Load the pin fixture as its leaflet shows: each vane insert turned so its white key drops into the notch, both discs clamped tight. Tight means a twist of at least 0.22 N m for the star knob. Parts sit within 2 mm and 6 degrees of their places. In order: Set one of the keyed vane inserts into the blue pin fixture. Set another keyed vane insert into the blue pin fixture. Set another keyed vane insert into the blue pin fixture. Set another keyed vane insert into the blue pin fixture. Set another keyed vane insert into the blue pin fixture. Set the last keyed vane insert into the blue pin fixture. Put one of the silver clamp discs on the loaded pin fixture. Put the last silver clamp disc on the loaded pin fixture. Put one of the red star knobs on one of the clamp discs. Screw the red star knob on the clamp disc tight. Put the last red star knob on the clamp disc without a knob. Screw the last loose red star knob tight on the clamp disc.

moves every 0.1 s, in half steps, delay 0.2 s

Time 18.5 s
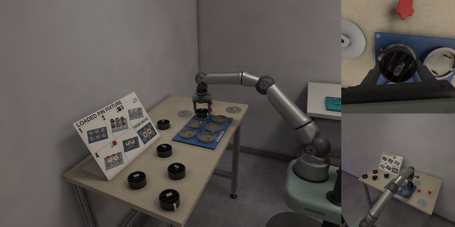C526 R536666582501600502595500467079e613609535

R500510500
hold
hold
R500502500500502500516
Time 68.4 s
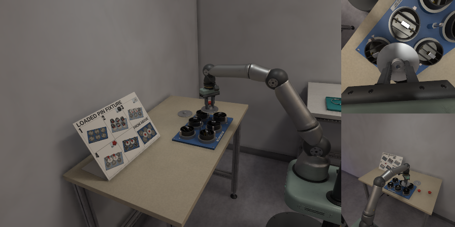C526 R544651565500600500407500463029e614592508

R498504499
R500502500
hold
hold
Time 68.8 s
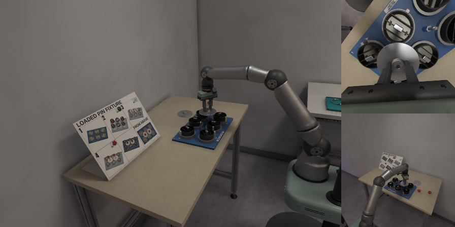C526 R542653563500600500407500463029e613593507

hold
R500502500
R500506500
R500508500
R500508500
R500510500
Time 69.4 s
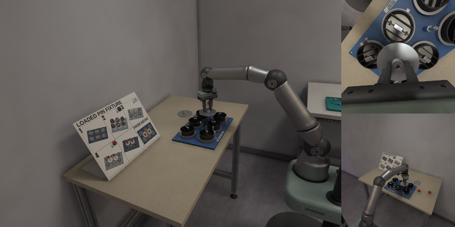C526 R542654563500600500407500463029e613593507

R500510500
R500510500
R500510500
R500510500
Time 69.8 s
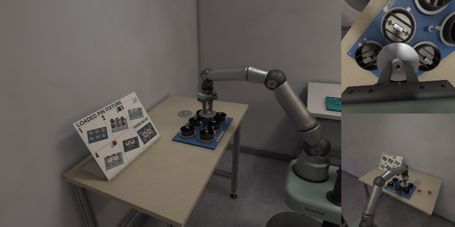C526 R541656563500600500407500463029e613593507

R500510500
R500510500
R500510500
R500510500
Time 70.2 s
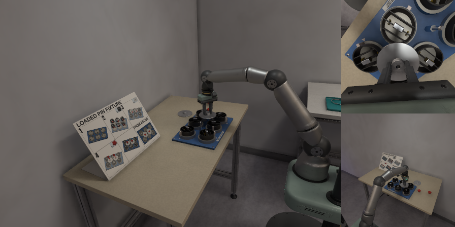C526 R542659563500600500407500463029e613593507

R500510500
R500510500
R500508500
hold
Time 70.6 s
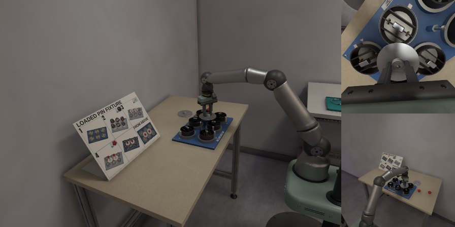C526 R541661563500600500407500463029e612593507

hold
R500500500
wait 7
R498500499500500500517
hold
R500500500
hold
